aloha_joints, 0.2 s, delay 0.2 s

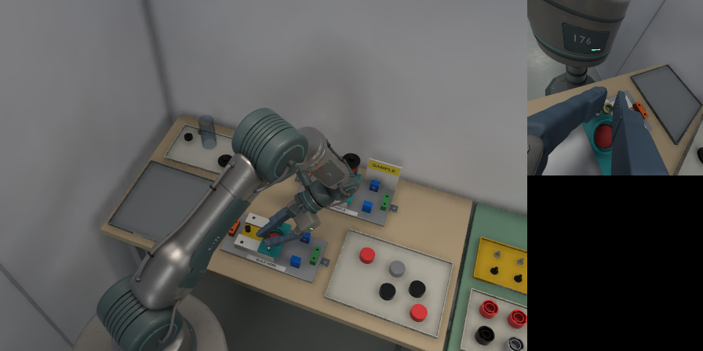R joints 15 49 101 19 81 0, 415 -25 107, -62 50 -60, 52 84 15, 15. Torso joints 249. Base. Camera -148 -421 1261, 50 35 -79, 55 -84 -2
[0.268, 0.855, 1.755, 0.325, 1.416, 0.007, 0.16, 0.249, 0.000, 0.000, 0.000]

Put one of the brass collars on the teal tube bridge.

[0.268, 0.879, 1.747, 0.292, 1.403, -0.010, 0.11, 0.249, 0.000, 0.000, 0.000]
